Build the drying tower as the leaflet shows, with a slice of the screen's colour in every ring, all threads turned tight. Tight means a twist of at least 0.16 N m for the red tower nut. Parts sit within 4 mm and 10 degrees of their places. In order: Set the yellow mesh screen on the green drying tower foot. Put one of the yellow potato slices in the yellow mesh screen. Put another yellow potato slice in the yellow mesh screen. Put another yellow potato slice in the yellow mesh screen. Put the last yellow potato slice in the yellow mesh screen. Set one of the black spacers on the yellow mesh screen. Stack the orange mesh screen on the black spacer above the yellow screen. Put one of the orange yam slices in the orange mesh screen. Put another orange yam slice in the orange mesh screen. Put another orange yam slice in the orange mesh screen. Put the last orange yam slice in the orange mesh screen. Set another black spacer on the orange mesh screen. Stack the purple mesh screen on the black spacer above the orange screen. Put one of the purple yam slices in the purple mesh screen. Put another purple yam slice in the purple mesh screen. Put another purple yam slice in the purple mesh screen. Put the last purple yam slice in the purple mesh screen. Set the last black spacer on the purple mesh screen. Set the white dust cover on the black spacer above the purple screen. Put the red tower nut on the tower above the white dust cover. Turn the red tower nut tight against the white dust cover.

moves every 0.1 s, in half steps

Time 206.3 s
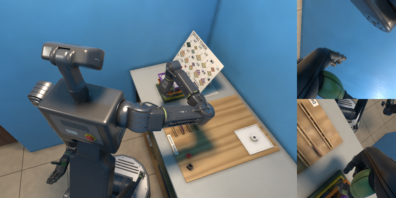C550 R531728452534587537427549452010t515529624i515565626m506543572r490540565l479539559e561684382 L356786351466425444508438578096t515512623i521394624m504394625r487393622l472396602e368734405

R518514459485520529500m500500502
R520514460483520529500
R520516460484520527500
R520520460484518527500
R517524463483518529500
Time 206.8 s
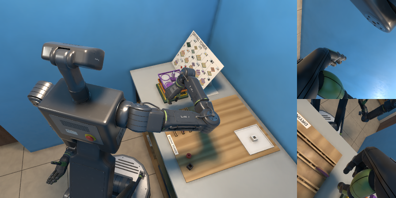C550 R536734439512598517409518463010t515529624i515565625m506543574r490540566l479539559e564684371 L356786351466425444508438578096t515512623i521394624m504394625r487393622l472396602e368734405

R517530467486516527500
R512532477490510519500
R505530488495502512500
R498518496
R498506498
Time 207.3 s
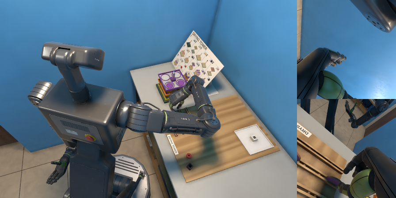C550 R539741434497600509405500470010t515529624i515565625m506543574r490540566l479539559e564686368 L356786351466425444508438578096t515512623i521394624m504394625r487393622l472396602e368734405

hold
hold
R496514500t500505500i500495500
R494530501498498500500
R494536501t500505500i500494500
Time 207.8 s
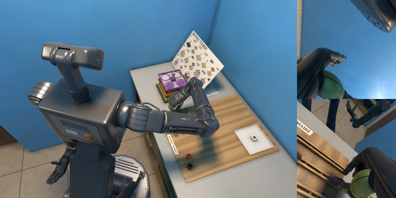C550 R538746434497600508405499469004t515533624i515561626m506543574r490540566l479539559e563687368 L356786351466425444508438578096t515512623i521394624m504394625r487393622l472396602e368734405

R498532500t500504500i501494500
R498520500t500504500i501494500
R498508500t500504500i501494500
R498502500t500505500i501494500
Rt500502499i500497499
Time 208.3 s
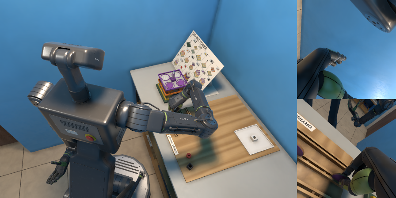C550 R538750434497600508405500469000t515538625i517554626m506543574r490540566l479539559e562689369 L356786351466425444508438578096t515512623i521394624m504394625r487393622l472396602e368734405

R498494500t501506498i501494497m500500499r500500499l500501499
R498490500t501510496i501491496m500500497r500500497l501500497
R500476500t501513495i501493496l501500497
R500464500m500500497r500500497l501500497
R498454500m500500497r500500497l500500497
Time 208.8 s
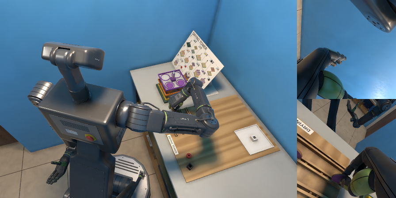C550 R538745434497600508405500469000t514540623i516553625m506543570r490540562l479539556e563688368 L356786351466425444508438578096t515512623i521394624m504394625r487393622l472396602e368734405

R496454500t502509497i502491496m500500497r500500497
R498470498t502507498i502490496m500500497r500500497l500500498
hold
Rm500500497r500501497l500501498
R498498500
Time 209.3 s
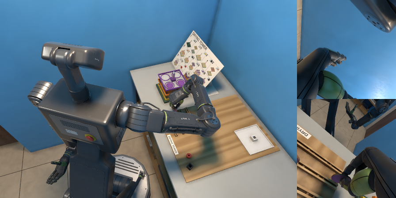C550 R538740434497600508405500469000t515539623i517553625m506543566r490541558l479540552e564685368 L356786351466425444508438578096t515512623i521394624m504394625r487393622l472396602e368734405

Rt502508497m500500497
Rm500501498r499501499l500501499
R498498502
R498498504
Rm500501499r500501499l500501499
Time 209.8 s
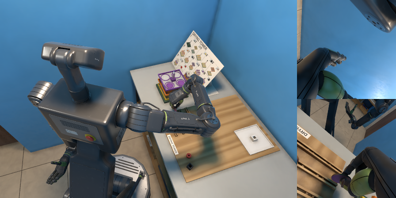C550 R538740434497600508405500469000t515539623i517553625m506544563r490542557l478541551e564686368 L356786351466425444508438578096t515512623i521394624m504394625r487393622l472396602e368734405

hold
hold
R499474508502502498500
R498450520505502494500
R496438544509502485500
R492438568512504475500
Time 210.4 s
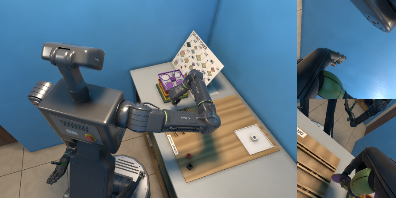C550 R538733437500599510405503470000t515539623i517553625m506545563r490542556l478542550e564684371 L356786351466425444508438578096t515512623i521394624m504394625r487393622l472396602e368734405

R485440583515508471500
R478446588517508469500
R472452592515508467500
R466454591513508465500
R460458593507506464500
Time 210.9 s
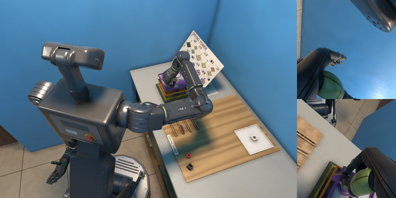C550 R534718464532592522409537479000t515539623i517553625m506545563r490542556l478542550e558681392 L356786351466425444508438578096t515512623i521394624m504394625r487393622l472396602e368734405

R455464594501502464500
R449476594497500464500
R448490592495500465500
R461516579497500470500
R479540558498498474500
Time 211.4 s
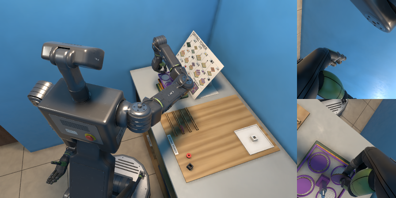C550 R523713488560578520425563479000t515539623i517553625m506545563r490542556l478542550e539674420 L356787351466425444508438578096t515512623i521394624m504394625r487393622l472396602e368734405

R497546532499498484500
R507538513501498494500
R508522501
hold
hold
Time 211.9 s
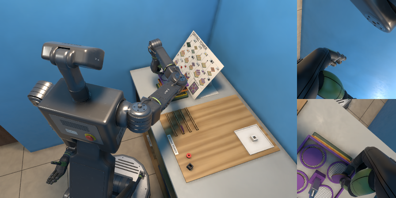C550 R523721493565573520430568478000t515539623i517553625m506545563r490542556l478542550e534676423 L356787351466425444508438578096t515512623i521394624m504394625r487393622l472396602e368734405

hold
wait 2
R502498496
hold
R502498496
hold
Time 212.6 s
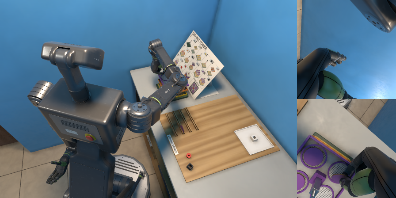C550 R523721493565573520430568478000t515539623i517553625m506545563r490542556l478542550e534676423 L356787351466425444508438578096t515512623i521394624m504394625r487393622l472396602e368734405

hold
hold
R506510499499500506500
R512520499497500510500
R512522499497500510500t503508498r500501500
R504516500
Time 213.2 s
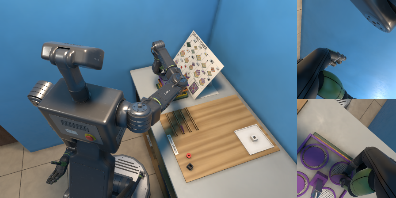C550 R525725493561577519427564477000t515539623i517553625m506545563r490543556l478542550e534677423 L356787351466425444508438578096t515512623i521394624m504394625r487393622l472396602e368734405

R502508498500500502500
hold
R500498498
hold
Rt502506498i501493498
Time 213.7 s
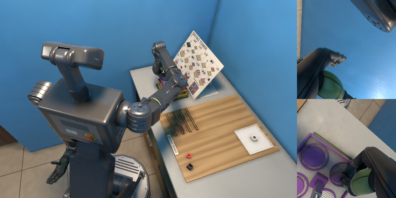C550 R525726493560578519426563477000t516539624i517553625m506545563r490543556l478542550e534678422 L356787351466425444508438578096t515512623i521394624m504394625r487393622l472396602e368734405

Rt500502499i500498499
R502496498t500499500i500501500
Rt500497500i500503500
Rt501495500i500505500
Rt500490501i498510500m500498503r500498503l500499504
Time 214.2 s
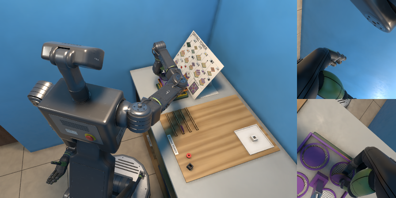C550 R525726493560578519426563477000t515536624i517556625m506545563r490543556l478542550e534678422 L356787351466425444508438578096t515512623i521394624m504394625r487393622l472396602e368734405

R496496498t500493501m500499503r500497504l500499503
R485490493m500499507r500499505l501498505
R471482485m500500504r500499503l500499502
R467472467500500504500l501498503
R471466445499500510500m500500502r500500502l501499503
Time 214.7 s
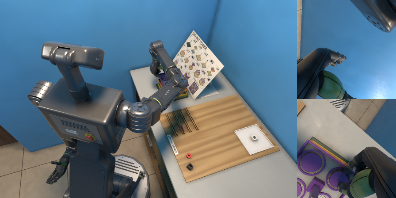C550 R520723490559578519425562477010t515529625i515565625m507544569r490540562l478539556e536678421 L356787351466425444508438578096t515512623i521394624m504394625r487393622l472396602e368734405

R493476423498502520500r500500502
R516492411495502532500m500500502r500500502
R530504408495502538500m500500502r500500502l500500501
R534506411496502540500m500500502r500500502l500500501
R534508413496502540500m500500502r500500502
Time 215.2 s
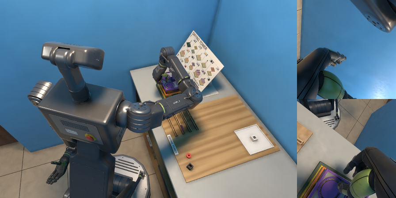C550 R523721468536592517411539477010t515529625i515565625m507543572r490540565l479539559e552683402 L356786351466425444508438578096t515512623i521394624m504394625r487393622l472396602e368734405

R534510413496502540500m499500502
R536514409496502540500
R541516405497500538500
R543518401495498536500
R543520399493496532500
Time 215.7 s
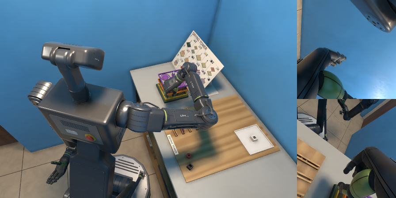C550 R532726443502599514403505476010t515529625i515565625m506543574r490540566l479539559e563684373 L356786351466425444508438578096t515512623i521394624m504394625r487393622l472396602e368734405

R541522399494496522500
R539524399495494510500
R539528401494494497500
R537532403495494491500
R534534413497496492500
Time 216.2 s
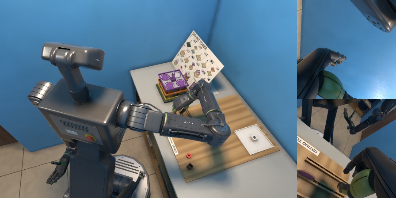C550 R543733416494599510404497472010t515529625i515565625m506543574r490540566l479539559e567672350 L356786351466425444508438578096t515512623i521394624m504394625r487393622l472396602e368734405

R529536426499496494500
R520534452498498496500
R510530475
R503516492
hold
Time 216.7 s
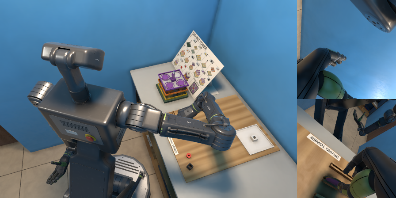C550 R548742404497600509405500470010t515529625i515565625m506543574r490540566l479539559e567664343 L356786351466425444508438578096t515512623i521394624m504394625r487393622l472396602e368734405

hold
hold
hold
R498498504
R496498504
hold
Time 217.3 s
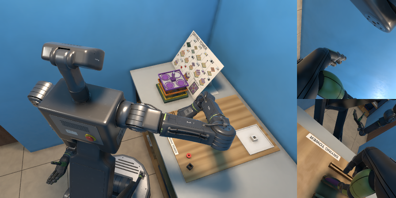C550 R548742404497600509405500470010t515529625i515565625m506543574r490540566l479539559e567665343 L356786351466425444508438578096t515512623i521394624m504394625r487393622l472396602e368734405

R498498502
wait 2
R500514500t500506500i501495500
R502528500
R502532500t499506500i500495500
R498528500t500505500i500495500
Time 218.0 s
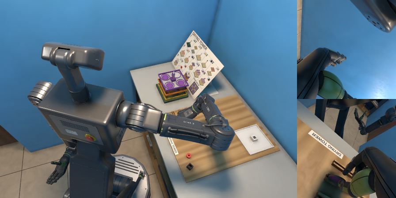C550 R548747404497600509405500470002t515535625i516561625m506543574r490540566l479539559e567668344 L356786351466425444508438578096t515512623i521394624m504394625r487393622l472396602e368734405

R498518500t500505500i500495500
R498508500t500505500i501495500
R498502502500498498500t500505500i501495500
Rt500501500i501495500
R498494502500500500500t500505498i500496498
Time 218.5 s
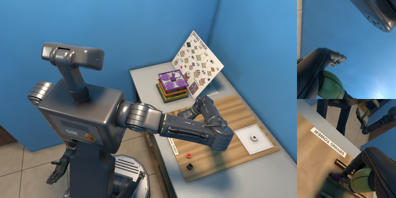C550 R548749404498600508405500469000t515539625i517555626m506543574r490540566l479539559e567669345 L356786351466425444508438578096t515512623i521394624m504394625r487393622l472396602e368734405

R498490500t501510496i501492496m501500498r500500498l500501498
R498478500t502514495i502489495m501500497r500500497l501500497
R498464502t501512496m500500497r500500497l501501497
R498454502m500500497r500500497l501501497
R498454500m500500497r500500497
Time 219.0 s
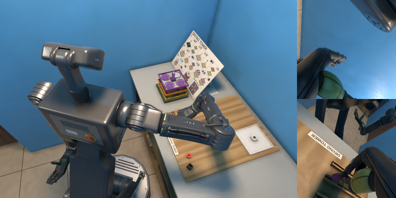C550 R548743404498600509405500470000t515542624i517555625m506543570r490540562l479540556e567666344 L356786351466425444508438578096t515512623i521394624m504394625r487393622l472396602e368734405

R498470500m500500497r500500497l500500498
R498488500
Rm500500497r500501497l500500498
hold
R500496504m500500497r500501498l500501498
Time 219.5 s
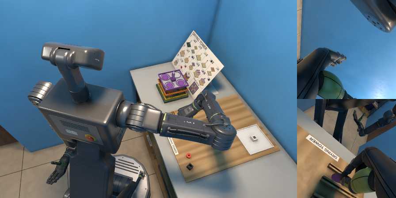C550 R548739404497600509405500470000t515542624i517555625m506543566r490541558l479540553e567663343 L356786351466425444508438578096t515512623i521394624m504394625r487393622l472396602e368734405

R507480517
R515462533500502502500t502510496m500501498r499501498l500501499
R525454556497510510500
R530454573496518518500
R527462575496524522500
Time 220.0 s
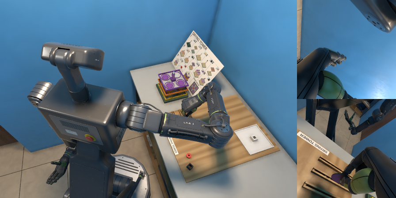C550 R553730415491599508403493476000t515541624i517554625m506544563r490542556l478541551e567672350 L356787351466425444508438578096t515512623i521394624m504394625r487393622l472396602e368734405

R522470568496528522500
R516474564498532520500
R515474562500532520500
R513476561502532520500
R512480563504532520500
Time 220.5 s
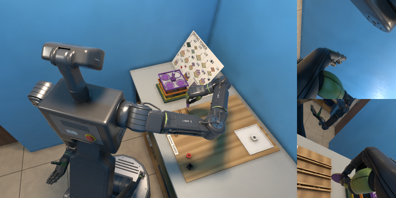C550 R558723433473596511404472504000t515541624i517554625m506544563r490542556l478541551e566681363 L356786351466425444508438578096t515512623i521394624m504394625r487393622l472396602e368734405

R510482565504532520500
R506482565504530522500
R504482567504530522500
R502486568504532520500
R498488570506532521500
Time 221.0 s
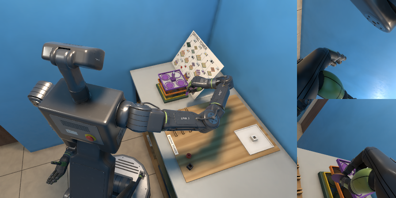C550 R559719450459589523415454527000t515541624i517554625m506544563r490542556l478541551e563685373 L356786351466425444508438578096t515512623i521394624m504394625r487393622l472396602e368734405

R494488572508532521500
R491490574508532519500
R487492573508532519500
R483496575508532519500
R479500574510532519500
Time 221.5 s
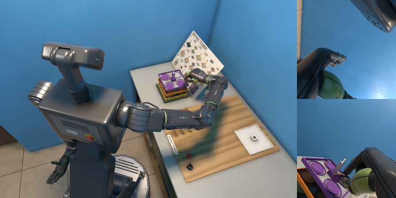C550 R557717472452577543439436547000t515541624i517554625m506544563r490542556l478541551e559691380 L356786351466425444508438578096t515512623i521394624m504394625r487393622l472396602e368734405

R476502572511532517500
R472504570513532515500
R466510569513530511500
R464514567509526509500
R469514551506516505500
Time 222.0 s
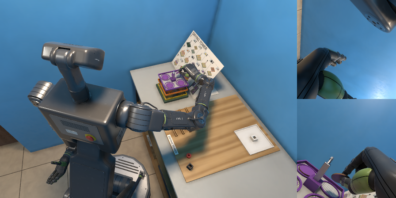C550 R550719493457566562463425554000t515541624i517554625m506544563r490542556l478541551e553700383 L356786351466425444508438578096t515512623i521394624m504394625r487393622l472396602e368734405

R479514532
R489506515502502500500
hold
hold
hold
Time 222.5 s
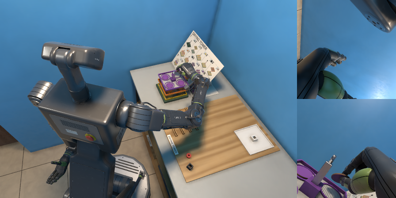C550 R547721497459564564466424554000t515541624i517554625m506544563r490542556l478541551e550702386 L356786351466425444508438578096t515512623i521394624m504394625r487393622l472396602e368734405

R498498498
hold
R498498496
hold
hold
hold
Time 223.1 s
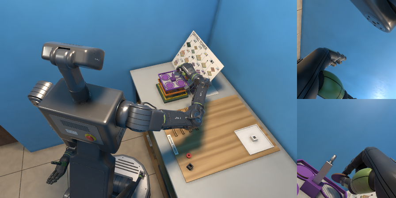C550 R547721497459564564466423554000t515541624i517554625m506544563r490542556l478541551e550702386 L356786351466425444508438578096t515512623i521394624m504394625r487393622l472396602e368734405

R496510502498500498500
R491520505
R491522505
R496516502t503510497m500501499r500501500l500501500
R498508500
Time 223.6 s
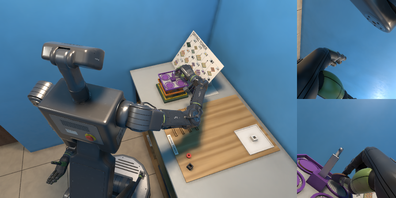C550 R546726498459565564465424555000t516541624i517554625m506545563r490542556l478542551e549703388 L356786351466425444508438578096t515512623i521394624m504394625r487393622l472396602e368734405

hold
hold
hold
hold
R498496500t502508497i501492497
Rt500503499i500497499
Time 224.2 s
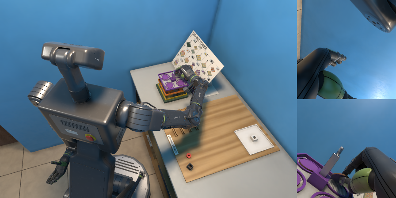C550 R546726498459565564465424555000t516541624i517554625m506545562r490543556l478542551e549703388 L356786351466425444508438578096t515512623i521394624m504394625r487393622l472396602e368734405

R498496500t500499500i500501500
Rt500497500i500503500
Rt501495500i500505500
R498496496t500482499i499517499m500499505r500499502l501498503
R505490486t499479500i498519500m500498507r500498506l500499503
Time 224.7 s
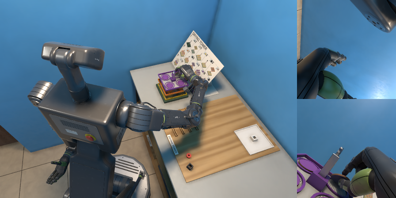C550 R546726498459565564465424555005t516533624i517562625m506545564r490542557l478542552e549703388 L356786351466425444508438578096t515512623i521394624m504394625r487393622l472396602e368734405

R515482471t499484500m500497506r500499504l500499504
R524466454498500500500m500500506l500499502
R530454436496500500500m500500505r500500502l501498504
R530464416490498497500
R525482402484496499500r500500502
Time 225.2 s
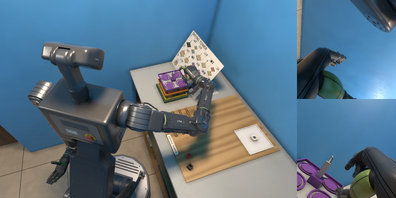C550 R553718484460568561464427558028t515517624i515576625m506543573r490541562l479539558e557699373 L356786351466425444508438578096t515512623i521394624m504394625r487393622l472396602e368734405

R519496397476494498500r500500502l500500502
R513508399470492497500r500500502e527454424
R509516398468490495500r500500502
R507520398468490495500
R505520398466490495500r500499501
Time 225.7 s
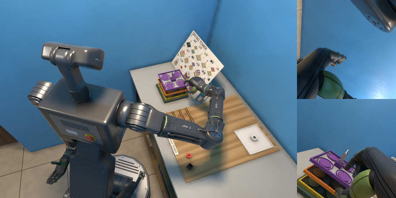C550 R558722455459583539457445572028t515517624i515576625m506543574r490541565l478539559e564685352 L356786351466425444508438578096t515512623i521394624m504394625r487393622l472396602e369734405

R503522400466490493500
R501524400468492493500
R499524400470492495500
R499524400470492497500
R497524399472492498500
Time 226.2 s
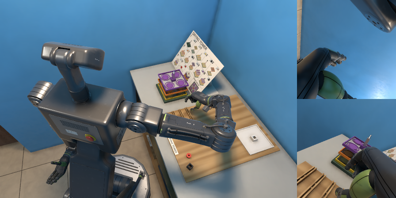C550 R558729427461592510450470581028t515517624i515576625m506543574r490540566l478539559e567662341 L356786351466425444508438578096t515512623i521394624m504394625r487393622l472396602e369734405

R497524399476490500500
R497524397478490500500
R495524397480490500500
R493522397482490502500
R493522397484490503500
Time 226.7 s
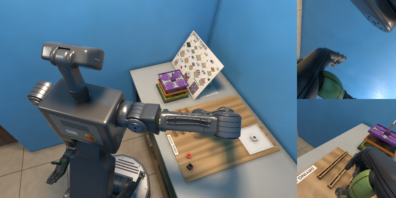C550 R557736398461592489443485580028t515517624i515576625m506543574r490540566l478539559e566643342 L356786351466425444508438578096t515512623i521394624m504394625r487393622l472396602e369734405

R491522397484490503500
R489522397486490503500
R489520397486490501500
R489518397484490501500
R487518398484490499500
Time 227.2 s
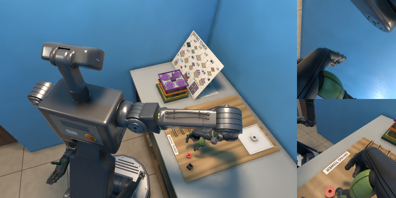C550 R555742369461588474436495576028t515517624i515576625m506543574r490540566l478539559e564637342 L356786351466425444508438578096t515512623i521394624m504394625r487393622l472396602e369734405

R486516406488494499500
R489514419492498499500
R491512439
R493510461498498500500
R495504484
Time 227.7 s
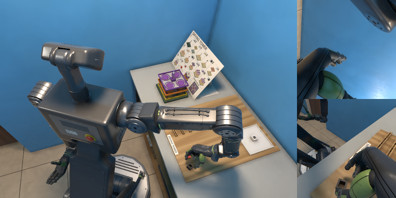C550 R552746349463587467433499575028t515517624i515576625m506543574r490540566l478539559e564636341 L356787351466425444508438578096t515512623i521394624m504394625r487393622l472396602e369734405

hold
R498498502
hold
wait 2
R500498504
R499498506
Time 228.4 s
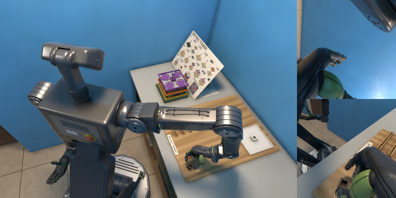C550 R552746349463587467433500574028t515517624i515576625m506543574r490540566l478539559e564636341 L356786351466425444508438578096t515512623i521394624m504394625r487393622l472396602e369734405

hold
hold
hold
R500516502t500505500i500495500
R500534502500502500500
R500540500t500505500i500495500
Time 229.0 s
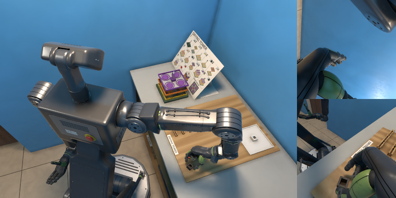C550 R552749349463587467433500574024t515519624i515574625m506543574r490540566l478539559e565640341 L356787351466425444508438578096t515512623i521394624m504394625r487393622l472396602e369734405

R500536500t500504500i500495500
R500522502t500504500i500495500
R498510502t500504500i500495500
Rt500504500i500495500
Rt499504500i500495500
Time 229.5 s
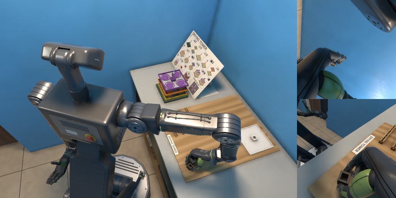C550 R552756349462587467434499575014t515526624i515567626m506543574r490540566l478539559e566646340 L356786351466425444508438578096t515512623i521394624m504394625r487393622l472396602e369734405

R500496502t499505500i500494500
R500492502t500502499i500497499
R498482502t501507498i501493498m500500499r500500499l501500499
R498476502t502511497i502489496m500500497r500500497l501500497
R500472502t502513497i502488497
